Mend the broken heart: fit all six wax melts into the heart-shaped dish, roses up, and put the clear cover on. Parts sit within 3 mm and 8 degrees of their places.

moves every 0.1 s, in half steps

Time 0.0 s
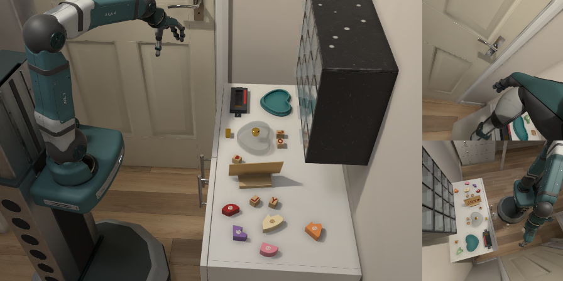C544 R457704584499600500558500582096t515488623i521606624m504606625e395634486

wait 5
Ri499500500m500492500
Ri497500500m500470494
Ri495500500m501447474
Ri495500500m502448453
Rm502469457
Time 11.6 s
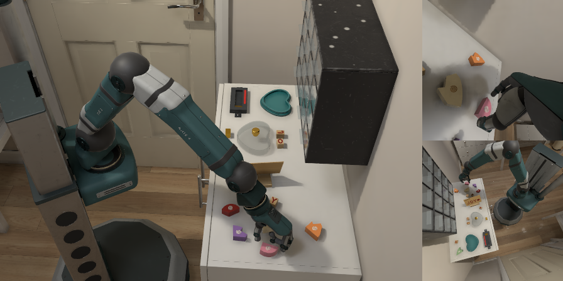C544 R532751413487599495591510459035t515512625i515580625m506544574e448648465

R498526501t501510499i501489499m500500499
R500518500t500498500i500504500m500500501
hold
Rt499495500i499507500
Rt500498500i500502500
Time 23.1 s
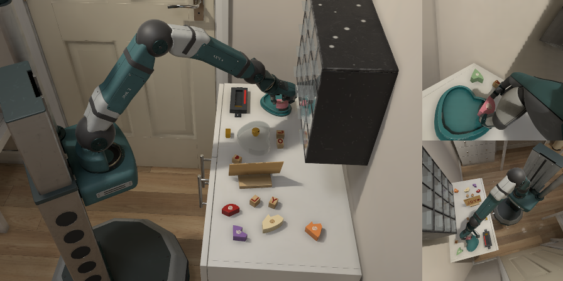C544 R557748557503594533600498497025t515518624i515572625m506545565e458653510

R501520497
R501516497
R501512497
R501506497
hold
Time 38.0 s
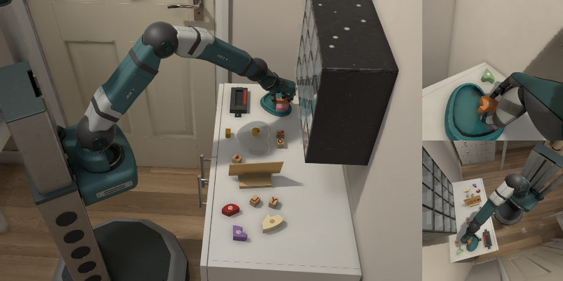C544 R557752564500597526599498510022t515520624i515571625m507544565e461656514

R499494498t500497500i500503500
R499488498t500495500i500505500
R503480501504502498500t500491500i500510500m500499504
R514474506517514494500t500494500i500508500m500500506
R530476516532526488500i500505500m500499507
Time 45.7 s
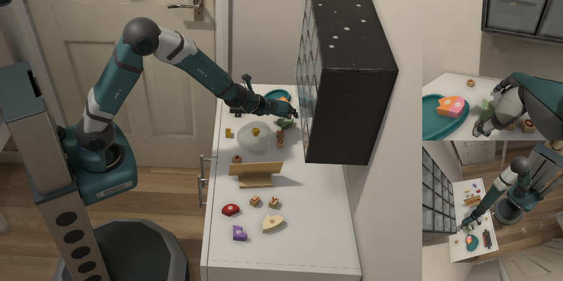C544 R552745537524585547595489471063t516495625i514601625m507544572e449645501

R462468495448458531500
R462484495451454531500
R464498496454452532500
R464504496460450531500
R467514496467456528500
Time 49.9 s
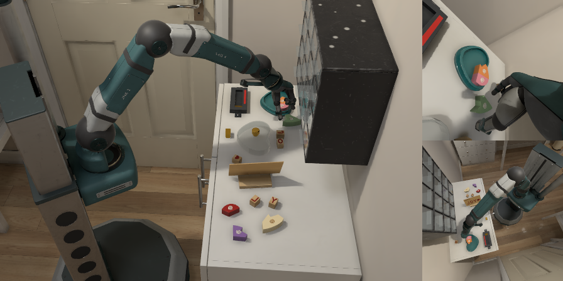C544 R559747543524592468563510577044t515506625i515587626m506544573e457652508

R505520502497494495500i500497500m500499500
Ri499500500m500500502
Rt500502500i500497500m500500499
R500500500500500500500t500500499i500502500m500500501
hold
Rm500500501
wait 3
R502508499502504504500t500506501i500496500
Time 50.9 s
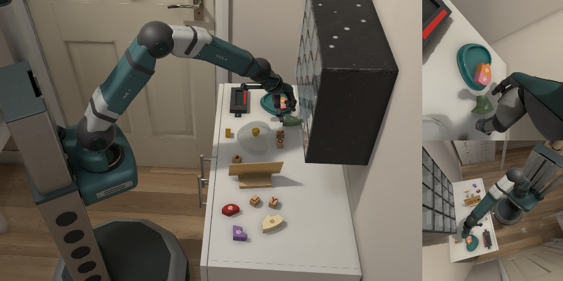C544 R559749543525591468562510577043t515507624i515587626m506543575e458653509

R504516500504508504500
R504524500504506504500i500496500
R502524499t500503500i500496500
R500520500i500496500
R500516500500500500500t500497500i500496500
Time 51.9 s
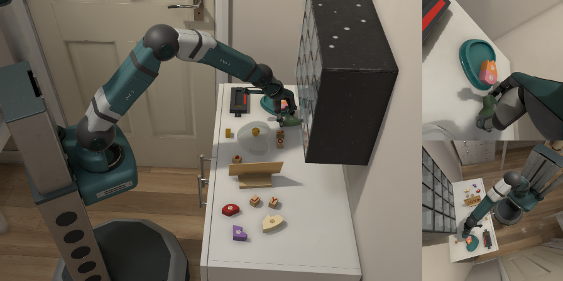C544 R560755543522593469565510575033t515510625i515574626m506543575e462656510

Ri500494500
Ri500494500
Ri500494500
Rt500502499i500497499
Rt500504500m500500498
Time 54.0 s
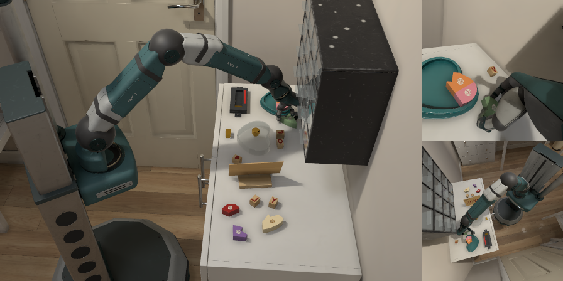C544 R562755544489599513599510509030t515510624i515568625m506544572e465659508

R502502495529544499500
R500502496530544498500
R499502494531542495500
R501502493530536492500
R500502496521526494500
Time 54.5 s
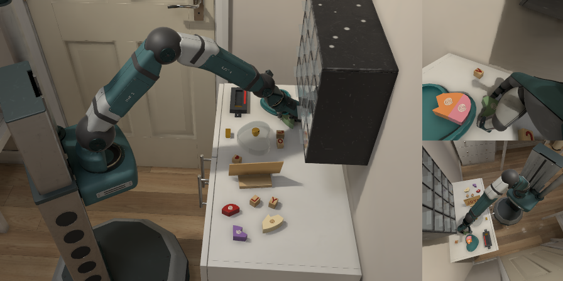C544 R562756544503591542596510473030t515510624i515568625m506544572e463656506

R498500496514516497500
R499500498508508498500
hold
hold
hold
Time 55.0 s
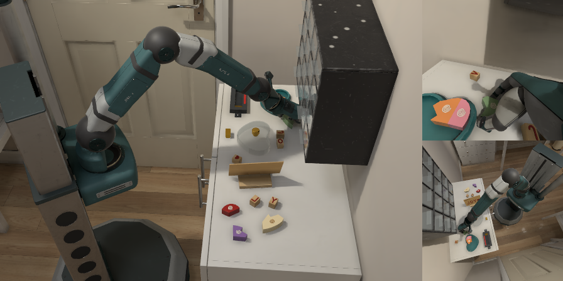C544 R563756544508588548594510466030t515510624i515568625m506544572e462655506

Rt500501500i500499500
R500496500t499500500i500500501
R500486500t500498500i500502500
R500478500497496499500t500495500i500504500
R503472501482478496500t500493500i500514500m500500501
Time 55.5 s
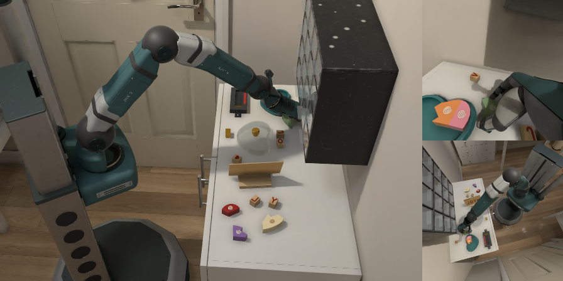C544 R563753544507588547594509467033t515509624i515569626m506543571e461654506

R504472503466458490500t500497500i500513500m500500502
R503480505455444487500t500502500
R502490508453440486500t500505500m500500502
R502496508453438486500t500505500
R501500506453438486500i500501500
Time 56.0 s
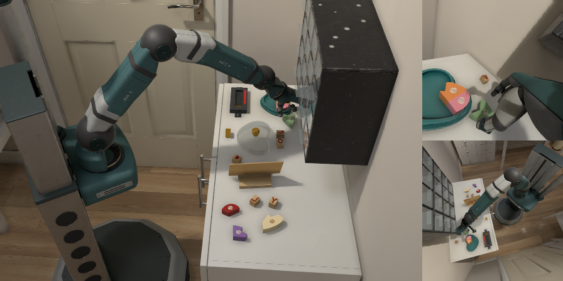C544 R563749543504599512599495515039t515509624i515582626m506543574e461654507

R499500507454440485500
R499502507460446487500
R498502505470460490500
R499500503481476494500
R498500501492488497500
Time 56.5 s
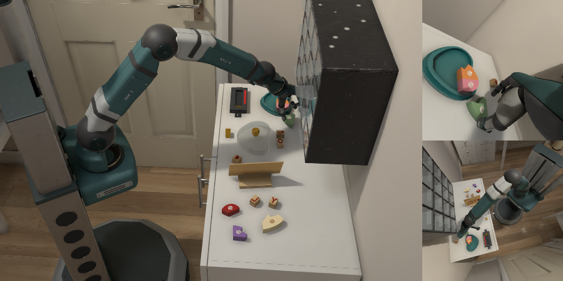C544 R563749543515598484583496556038t515510624i515583626m506543574e461655508

hold
R500500500
hold
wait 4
R497512504t500504500i500495500
R494522505
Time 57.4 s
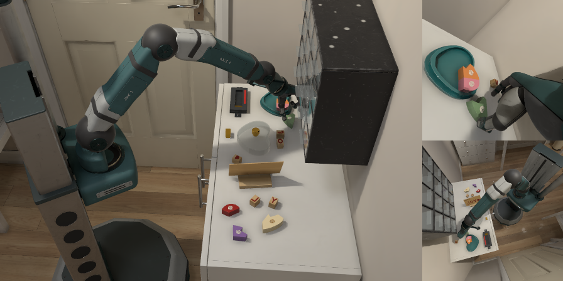C544 R563750544516597483582497557037t515511624i515582626m506543574e461655508

R494524505t500504500
R496518502t500504500i500495500
R500510500t500504500i500495500
Rt500504500i500495500
Rt500504500i500494500
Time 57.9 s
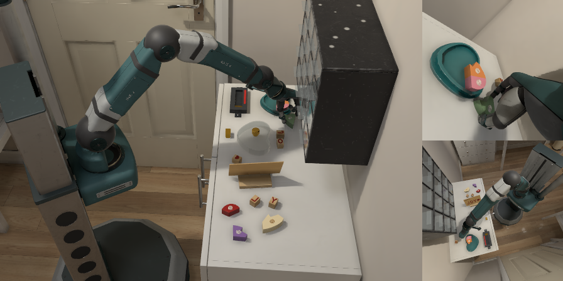C544 R563754544515597483582497557026t515517624i515574626m506543574e462656509

Rt500504500i500494500
Rt500501500i500498500
Rt500506499i500495499m500500498
Ri501494498m500500497
R500494500t501509499i501492498m500500497
R499484503m500500497
R494468510500498500500m500500497
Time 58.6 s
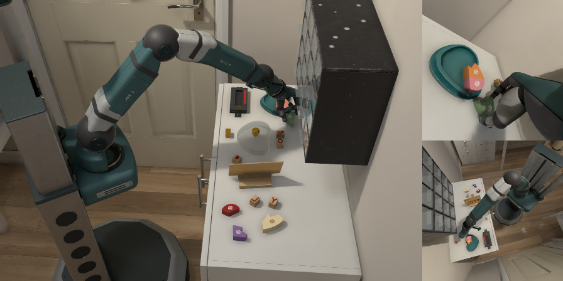C544 R562752545515597484582497557024t515518625i515572625m506543570e462656509

R486454521500496500500t500508499m500500497
R472446539500492500500
R462448557500488500500m500500497
R455470570500486500500
R453494571500484500500
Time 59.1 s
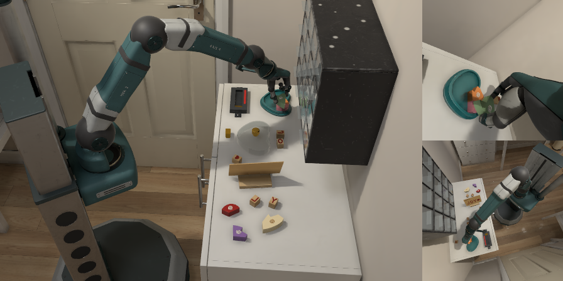C544 R553741558518597485576496565024t515518625i515572625m507544566e454650511

R463510559500488500500m500501498
R472516543500492500500
R485516523
R494514510500498500500
hold
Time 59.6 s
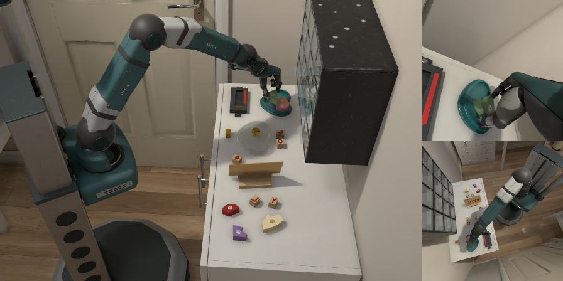C544 R549745565518597486572496570025t515518625i515572625m507545565e453651514

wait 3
R500500500
hold
hold
R498506501502502504500
R498510501501504506500
R500514500
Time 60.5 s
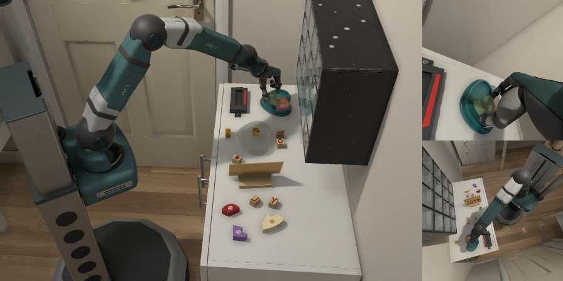C544 R548746566516598486573498568025t515518625i515572625m507545565e453651515

R502516499
R502516499
R502516499
R499512498
R498508496
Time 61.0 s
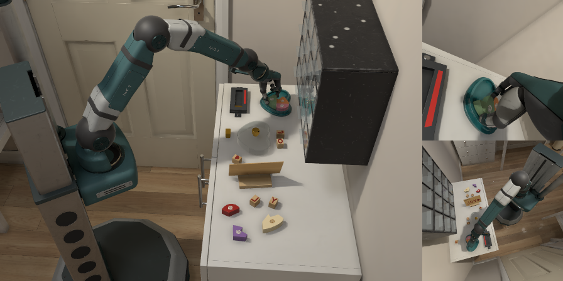C544 R548750566515598486573498568025t515518625i515572625m507545565e455653515

hold
R499502498
hold
hold
Rt501506499i500494499
Rt500502500i500498500
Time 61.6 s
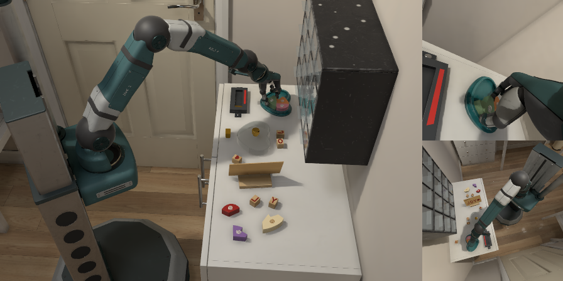C544 R548751565516598486573498568025t515518624i515572625m507545565e455653515

Rt500499500i500501500
Rt500497500i500503500
Rt500495500i500505500
Rt500484500i500518500m500499504
Rt500475499i500527500m500499507
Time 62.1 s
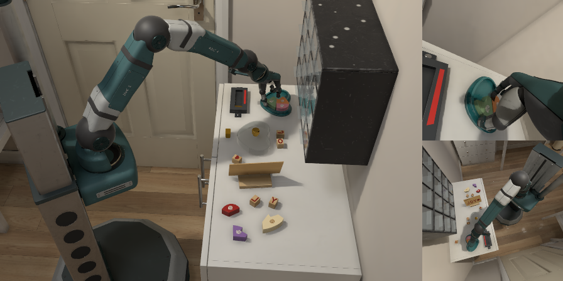C544 R548751565516598486573498568042t515508625i515584626m507544567e455653515

Rm500499507
Ri500512498m500500505
Rm500500503
hold
R499492494500502500500m500500501
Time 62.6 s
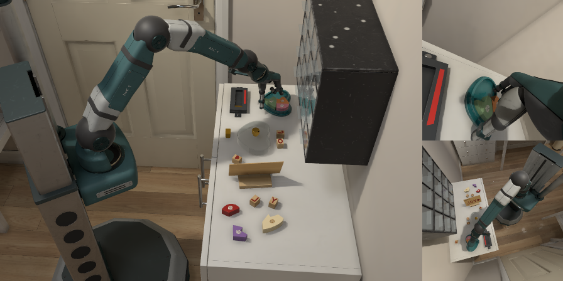C544 R548751565516598486573498568065t515490624i515598626m507543573e455653515

R496482479501504502500i500504499
R487472448500512504500m500500501
R480466416502518508500
R477462395500522509500
R477464386499524512500
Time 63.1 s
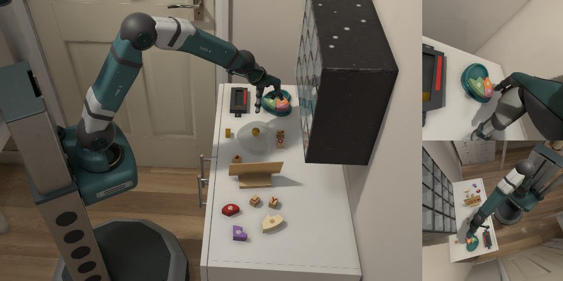C544 R543743546508599485582502557067t515490624i515602625m506543574e448646507

R477464382501526511500
R476464380501528511500
R475466378501530511500
R475466378501532511500
R475466378503532510500
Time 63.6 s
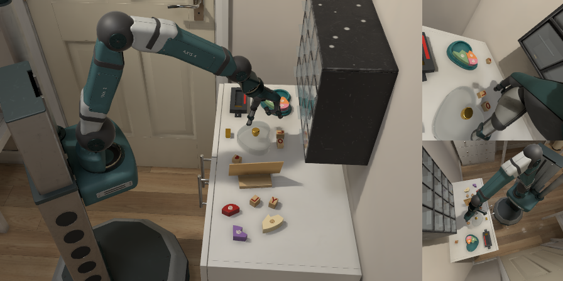C544 R536733516495599487594509533067t515490624i515602625m506543574e436639496

R474466377503534510500
R474468377503534510500
R473470375504536509500
R470476374504538507500
R468484373504538507500
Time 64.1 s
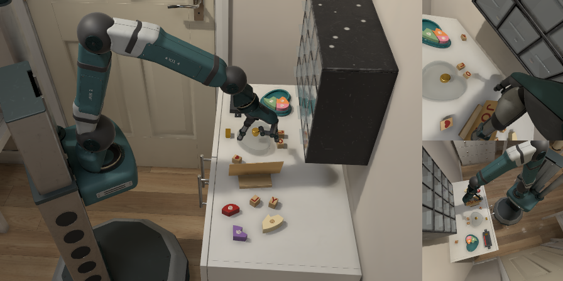C544 R528726486485599495599515502067t515490624i515602625m506543574e426636490

R467496371504536507500
R463506373504536507500
R460518375504536507500
R458530376504536507500
R457540378503534505500
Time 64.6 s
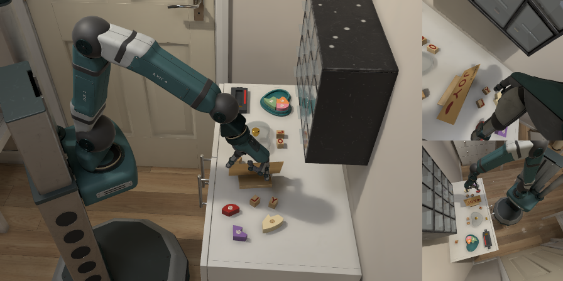C544 R518730456479598505593521470067t515490624i515602625m506543574e424636485

R456544381503534505500
R454548386503532505500
R458550394502530504500
R466546414502522504500
R475538437501516502500
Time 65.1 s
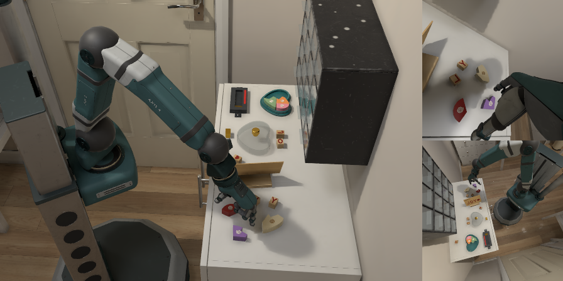C544 R508742431478597514582526448067t515490624i515602625m506543574e430638477

R485528465
R492520484
R497510495500500500500
hold
hold
hold
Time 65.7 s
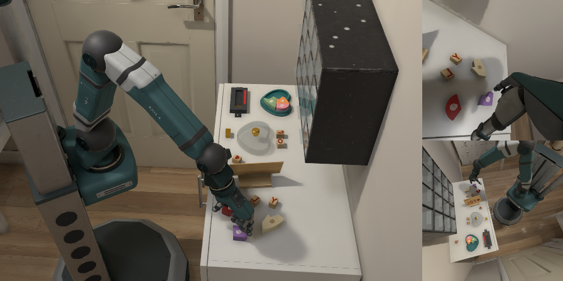C544 R507746428478597515580526446067t515490624i515602625m506543574e432639474

hold
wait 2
R500502513500498500500
R499506525500494500500
R499516525
R499526516500496500500
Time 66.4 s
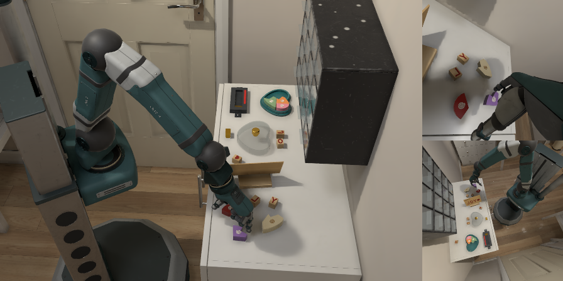C544 R507748432478597514582526449067t515490624i515602625m506543574e432639475

R500528509
R499522503
R496512497500502500500
R494504492500504500500
R490500485500506500500
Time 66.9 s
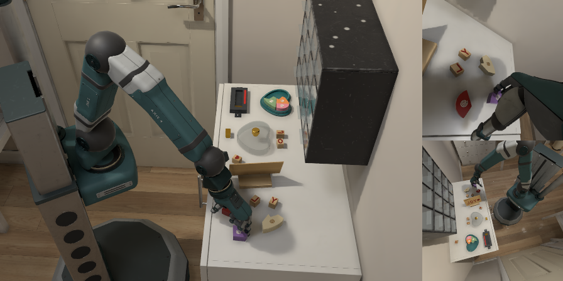C544 R506752432478596514581526448067t515490624i515602625m506543574e433639474

R485500479500506500500
R480500479500506500500
R477498480500506500500
R472498485500506500500
R470500488500506500500
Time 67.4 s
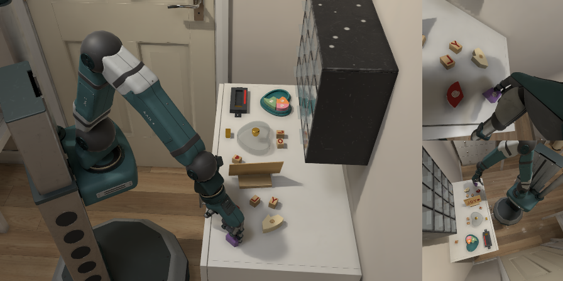C544 R500752427479597515578526443067t515490624i515602625m506543574e431639473

R470500493500506500500
R471500496500506500500
R470500502500504500500
R470500504500504500500
R477500503
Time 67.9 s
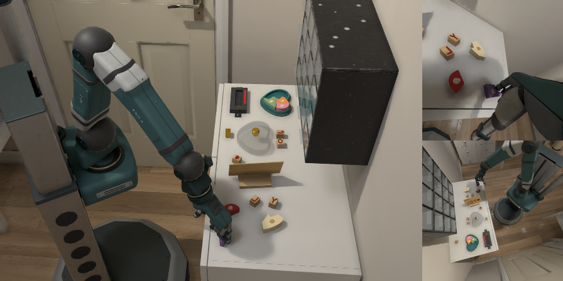C544 R492752428480597516575526439067t515490624i515602625m506543574e426637475

R486500503
R497496499
R505492497
R507482496
R505472497
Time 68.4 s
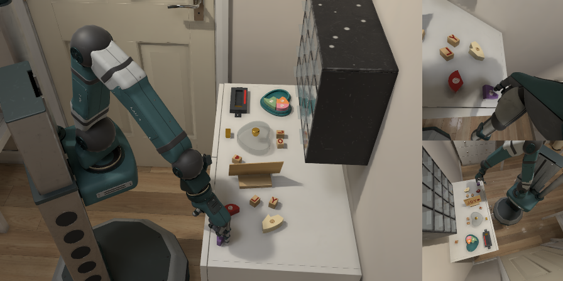C544 R492749427480597516575526440067t515490624i515602625m506543574e425637476

R502478499
hold
hold
hold
R504498503494486501500t500508501i500494501
